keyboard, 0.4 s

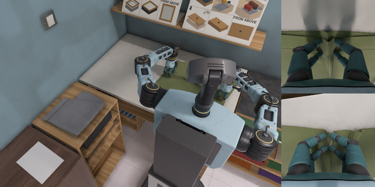R 524 1059 893, 0 100 0, -57 0 -82, 6, tips 19 -12 129, 19 11 130, -19 11 129, -19 -9 128. L 198 1056 1121, 1 100 1, 58 -1 82, 29, tips 18 23 131, 19 -22 131, -19 -23 131, -19 23 131. Base. Camera 1072, -1 75 66, 100 2 0

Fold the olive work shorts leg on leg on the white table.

R> r5 w1 z6 thumb 0 -1 1 index 0 1 1 middle 0 2 0 ring 0 -3 1 L> x11 thumb 0 -9 -2 index 0 12 -3 middle 0 11 -2 ring 0 -10 -3
